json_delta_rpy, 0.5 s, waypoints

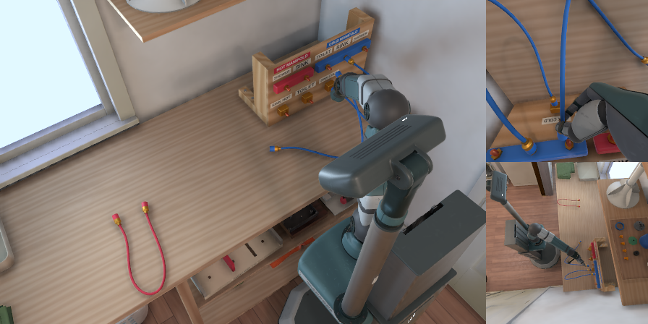R 547 -346 198, 64 -74 -19, 14 35 -92, 0, tips 17 38 123, 16 59 125, 6 45 63. Base. Camera -252 579 1273, 53 -31 -79, -57 -82 -5

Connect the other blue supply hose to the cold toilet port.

{"arm": {"position": {"x": 8.3, "y": 0.3, "z": -0.1}, "rotation": {"roll": -0.5, "pitch": 0.5, "yaw": 1.1}, "grip": 0.01, "thumb": {"thumb_x": 3.2, "thumb_y": 27.5, "thumb_z": -13.7}, "index": {"index_x": 6.4, "index_y": -31.0, "index_z": -15.8}, "middle": {"middle_x": 0.0, "middle_y": 0.1, "middle_z": 0.1}}, "base": {"forward": -0.1, "left": 0.0, "turn_left": 0.0}}
